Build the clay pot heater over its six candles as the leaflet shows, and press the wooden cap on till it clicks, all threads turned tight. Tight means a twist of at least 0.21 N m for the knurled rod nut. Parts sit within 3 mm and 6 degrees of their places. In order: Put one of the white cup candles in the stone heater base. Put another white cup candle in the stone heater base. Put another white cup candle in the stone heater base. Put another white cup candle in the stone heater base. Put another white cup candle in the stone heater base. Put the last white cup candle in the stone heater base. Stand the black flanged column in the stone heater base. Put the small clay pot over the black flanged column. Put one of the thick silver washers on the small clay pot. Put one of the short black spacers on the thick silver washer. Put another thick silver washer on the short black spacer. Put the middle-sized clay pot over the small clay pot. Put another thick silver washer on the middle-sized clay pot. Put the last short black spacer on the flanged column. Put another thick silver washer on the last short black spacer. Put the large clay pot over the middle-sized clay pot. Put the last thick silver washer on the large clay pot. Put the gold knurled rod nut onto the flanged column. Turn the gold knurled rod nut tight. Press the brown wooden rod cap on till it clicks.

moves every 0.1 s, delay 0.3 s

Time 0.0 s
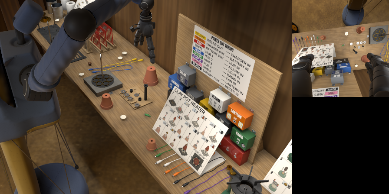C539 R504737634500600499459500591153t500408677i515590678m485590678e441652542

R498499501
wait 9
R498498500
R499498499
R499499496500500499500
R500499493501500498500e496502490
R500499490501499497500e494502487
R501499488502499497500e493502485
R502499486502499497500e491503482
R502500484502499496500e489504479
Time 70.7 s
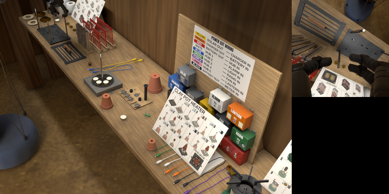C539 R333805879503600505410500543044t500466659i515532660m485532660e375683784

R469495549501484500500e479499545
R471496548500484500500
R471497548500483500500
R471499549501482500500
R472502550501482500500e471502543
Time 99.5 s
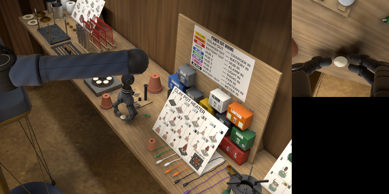C539 R471859638488598483581500441039t500469658i515531660m485530660e491709568

Rt500502500i500495500m500495500
Rt500499500i500495500m500500501
Rt500498500i500495500m500501500
Rt500501499i500499499m500499499
Rt500504499i500499499m500496499
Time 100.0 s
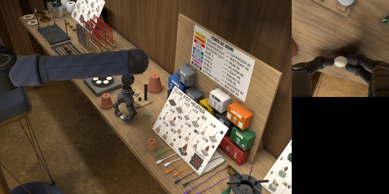C539 R471859638488598483581500441029t500473659i515523660m485525660e491709568

hold
Rt500504499i500498499
R498498500i500497499m500496498
R498495500t500505498m500495498
R499493501i500496499
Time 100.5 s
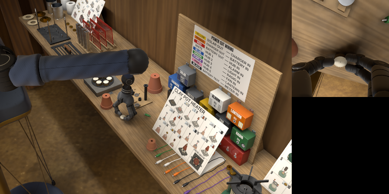C539 R471859639488598483581500441028t500473658i515522660m485524660e491709568

R499491501t500506498m500494498
R499489506
R500489515i500496498
R501489528i500495498m500493497e496494526
R501487540t500506497e494496535
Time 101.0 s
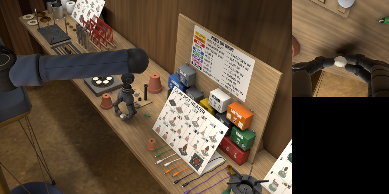C539 R471856639488598483581500441028t500473659i515522660m485524661e491707567

R498485548e492499540
R495486552500501500500t500507497e490499544
R493486555e488500546
R491487555e486502547
R488488553500500499500
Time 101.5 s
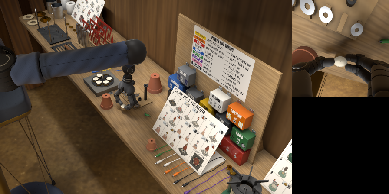C539 R472850661487598483580500441027t500473659i515522660m485524661e487704586

R486487554
R482488553m500492497
R481488553t500508497i500494498
R478489552501501500500m500492496
R476489551
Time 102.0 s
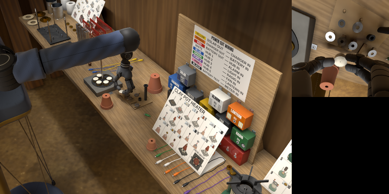C539 R466844690488598483580500440027t500473659i515522660m485524661e478704610

R473491548
R470492548500500499500
R467495546
R466498543
R468503534
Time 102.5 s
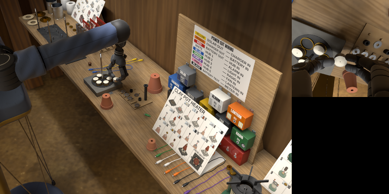C539 R453839717487598483580500440027t500473659i515522660m485524661e465706633

R473506526
R480507517501501500500
R486506510
R492504505
hold
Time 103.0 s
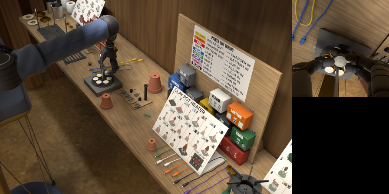C539 R438841734487598483579500439027t500473659i515521660m485524660e452711649

hold
hold
hold
hold
R499499499
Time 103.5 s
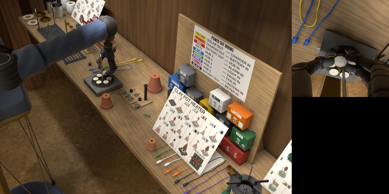C539 R437843736487598484579500439027t500473659i515521660m485524660e451712650

hold
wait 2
R500501500
R501504500
R501505500
R500505500
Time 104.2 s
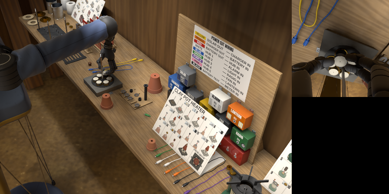C539 R437843735487598484579500439027t500473659i515521660m485524660e451712650

R499506500
R499507499
R498506499
R498504499
R497503498
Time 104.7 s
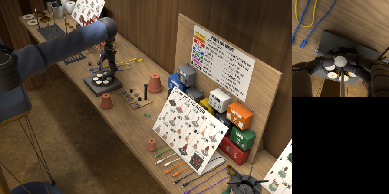C539 R438847735487598484579500439027t500473659i515521660m485524660e451715651

R497502498
hold
R498500499
hold
hold
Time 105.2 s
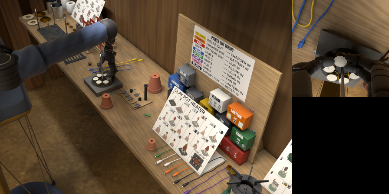C539 R437849735487598484579500439027t500473659i515521660m485524660e451716650

Rt500504498i500497499m500496499
Rt500500499i500499500m500499500
Rt500498500i500502500m500502500
Rt500497500i500503500m500503500
Rt500496500i500505500m500505500
Rt500493500i500510500m500509501
Rt500496500m500510501
Rm500509501
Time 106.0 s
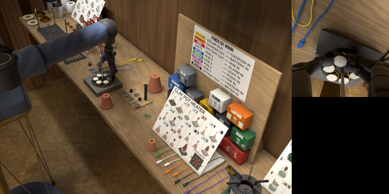C539 R437849735487598484579500439031t500471659i515523661m485525660e451716650

R499498499m500507501
R499495499m500506501
R499490500
R499485500i500499499m500499500
R498482500m500496500
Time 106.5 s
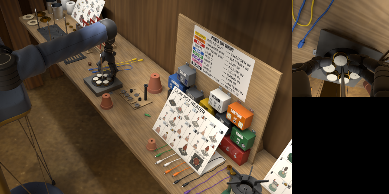C539 R437848735487598484579500439045t500466659i515533661m485534660e451715650

R498482500
R498486500m500497500
R499493500
hold
hold
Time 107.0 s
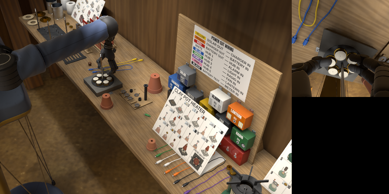C539 R437841735487598484579500439044t500466659i515532660m485533660e452710649

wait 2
Ri500501501
Rt500494507i500507507m500507507
Rt500478516i500525517m500525517
Rt500458518i500545518m500544518
Rt500452510i500548510m500548510
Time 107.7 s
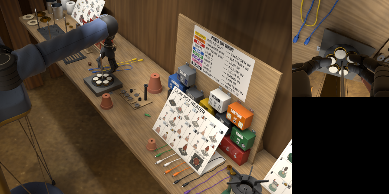C539 R437840735487598484579500439044t500466659i515532660m485533660e452710649

Rt500470503
Rt500483498i500514498m500515498
Rt500493498i500504499
hold
R499498499t500504500i500496500m500496500
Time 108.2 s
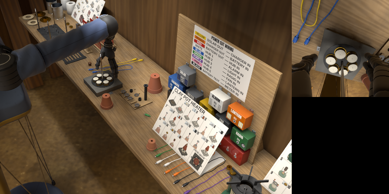C539 R437840735487598484579500439153t500413678i515588679m485589679e452710649

R504496495500503499500t500512500i500488500m500488500
R510494490501506499500t500512500m500488500
R517491484502509499500t500510499i500490499m500490499
R524489478502512498500t500507499i500489499m500490499
R529487475502516498500t500506500i500489500m500489500
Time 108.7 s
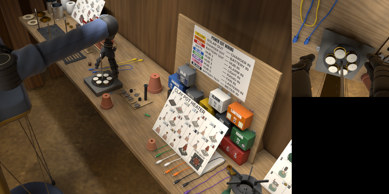C539 R439839734488598484577500437142t500417677i515581679m485582679e455709646

R530485474501518498500t500506500i500488500m500488500
R530485474501518498500t500506500i500487500m500488500
R530485476501518498500t500507500i500488500m500488500
R530485476501519498500t500508500i500488500m500488500e519495467
R529486476501519498500t500509500i500488500m500488500
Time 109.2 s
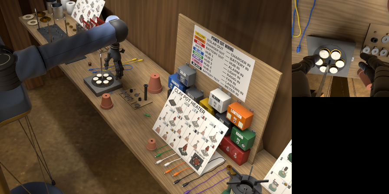C539 R453833722488599491558500418114t500429677i515564678m485565678e470706627

R529486476501518498500t500509500i500488500m500488500
R529487476500518498500t500509500i500488500m500488500
R529487477500518498500t500509500i500488500m500488500
R529488477500519497500t500509500i500488500m500488500e509489475
R529489477500519497500t500511500i500495500m500495500e507484477
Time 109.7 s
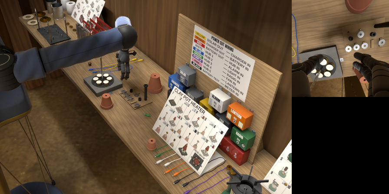C539 R470826709490599497526500404083t500441677i515546678m485547678e480703607

R528489478500518497500t500512500i500495500m500495500e507490477
R529491478500518497500t500512500i500497500m500496500e507497478
R530494478500518497500t500512500e506500481
R530497479499518497500t500503499i500496499m500496499e506505481
R528499481499517497500t500503500i500499500m500499500e505507485
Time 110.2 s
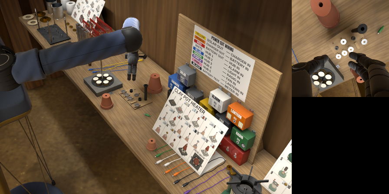C539 R487821696494600501492500400055t500457677i515534678m485535678e485698593

R525501484499514498500t500503500i500499500m500498500e503505491
R521502487499510498500t500508498i500496499m500496499
R515503491499507498500t500501500i500499500m500499500
R509502495499505498500t500500501i500501500m500502500
R503501498t500498501i500503501m500503501
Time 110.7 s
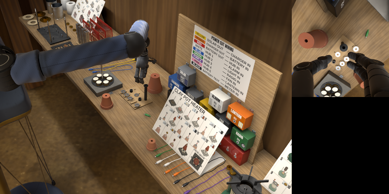C539 R503821686498600501462500407042t500466677i515531678m485531678e487699584

hold
hold
hold
hold
hold
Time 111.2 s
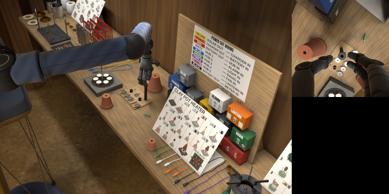C539 R507822684500600500457500410042t500467677i515531678m485532678e487699584

R498498501
hold
R498498501
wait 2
R498508499
R497517499
R498520499
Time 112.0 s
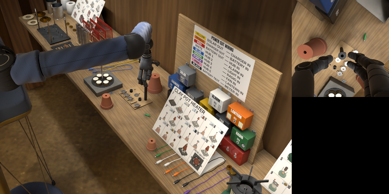C539 R506822684500600500457500410042t500467677i515531678m485532678e487699584

R499516500
R498512500
R498507501
hold
hold
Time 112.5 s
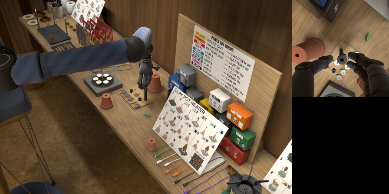C539 R506831684500600499457500410042t500467677i515532678m485532678e487705585

hold
Rt500505500i500495500m500495500
hold
R498499500t500505500i500495500m500495500
Rt500505500i500495500m500495500
Rt500505500i500495500m500495500
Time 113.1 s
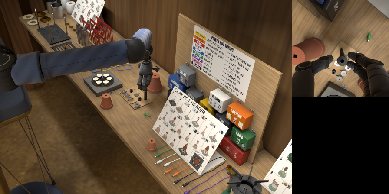C539 R506832684500600500457500410036t500470677i515528678m485528678e487706585

Rt500505500i500495500m500495500
Rt500505500i500495500m500495500
Rt500505500i500495500m500495500
Rt500505500i500495500m500495500
Rt500505500i500495500m500495500
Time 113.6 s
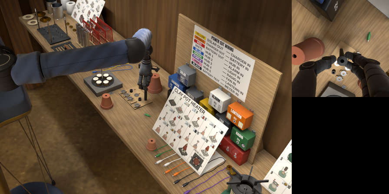C539 R506832684500600500457500410021t500478676i515521678m485521678e487706585

Rt500505500i500495500m500495500
Rt500505500i500495500m500495500
Rt500499500i500500499m500494500
Rt500501499i500498499m500499499
Rt500509496i500493497m500495497
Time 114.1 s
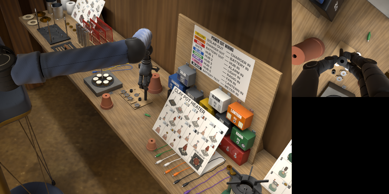C539 R506832684500600500457500410009t500484677i515516679m485515678e487706585

Rt500516494i500488496m500491496
hold
Rt500512495i500488496m500491497
R499496500
R499494500
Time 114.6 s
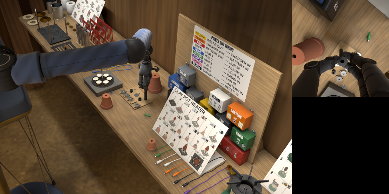C539 R506832684500600500457500410004t500487676i515515678m485512677e487706585

R498491501
R498488501
R498484500i500487495
R498479500t500514494i500486495m500490496
R498477501t500516493i500484494m500489495
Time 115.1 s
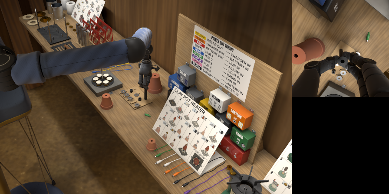C539 R506830684500600499457500410004t500487676i515515678m485511677e487704585

R498480501t500516492i500484493m500488495
R494481503
R486480509500501500500e495481510
R477477516500503500500e492474517
R468471521500504500500e491477520
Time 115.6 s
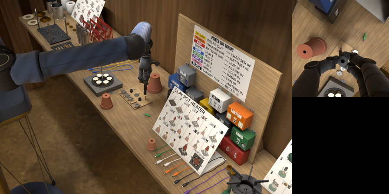C539 R505820684500600500457500410002t500488675i515514678m485511677e487699583

R464468523499504500500e491482519
R462467523499504500500e487474524
R463467523500505501500e486473524
R462467524500506501500e486477523
R463468523499506501500e482472526
